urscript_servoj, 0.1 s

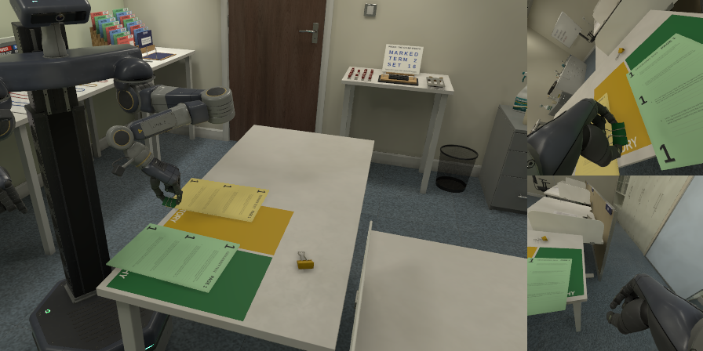R joints 78 80 -61 122 84 -80 48, 419 -221 983, 0 35 -94, 100 0 0, 0, tips 15 37 124, 16 57 125, 7 44 75, -10 40 66, -21 39 60. L joints 25 92 -102 121 67 -115 135, 364 163 843, -11 15 -98, -71 -70 -3, 15, tips 7 -27 123, 16 -69 125, 6 -44 63, -10 -42 56, -22 -42 51. Torso joints 468. Base. Camera 1388 -310 1490, -69 56 -45, 62 78 3
servoj([1.3536, 1.3941, -1.0669, 2.1286, 1.4659, -1.3960, 0.8396]) # right
rq_move(255) # right
set_thumb([0.015, 0.037, 0.124]) # right
set_index([0.016, 0.057, 0.125]) # right
set_middle([0.007, 0.044, 0.075]) # right
set_ring([-0.010, 0.040, 0.066]) # right
set_little([-0.021, 0.039, 0.060]) # right
servoj([0.4356, 1.6033, -1.7750, 2.1075, 1.1760, -2.0033, 2.3571]) # left
rq_move(215) # left
set_thumb([0.007, -0.027, 0.123]) # left
set_index([0.016, -0.069, 0.125]) # left
set_middle([0.006, -0.044, 0.063]) # left
set_ring([-0.010, -0.042, 0.056]) # left
set_little([-0.022, -0.042, 0.051]) # left
set_torso([0.468])
set_base([0.000, 0.000, 0.0000])

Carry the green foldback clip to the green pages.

servoj([1.3537, 1.3946, -1.0666, 2.1309, 1.4653, -1.3965, 0.8423]) # right
set_middle([0.006, 0.044, 0.074]) # right
set_little([-0.021, 0.039, 0.059]) # right
servoj([0.3324, 1.6287, -1.8440, 2.0491, 1.2744, -2.0088, 2.4639]) # left
rq_move(255) # left
set_thumb([0.012, -0.051, 0.116]) # left
set_index([0.019, -0.046, 0.118]) # left
set_middle([0.006, -0.044, 0.064]) # left
set_ring([-0.010, -0.043, 0.056]) # left
set_little([-0.021, -0.042, 0.051]) # left
set_base([0.000, 0.000, -0.0003])
